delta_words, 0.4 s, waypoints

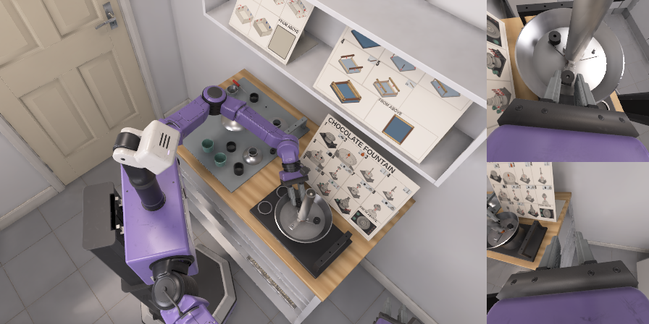R 429 1069 186, 39 54 75, 89 0 -46, 31. L 207 1210 588, 21 69 -69, -96 0 -29, 28. Base. Camera 1325, 0 85 53, 100 0 0

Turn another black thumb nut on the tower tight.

R right 1 down 1 near 1 L right 10 near 22 tipaway 0 B500500500
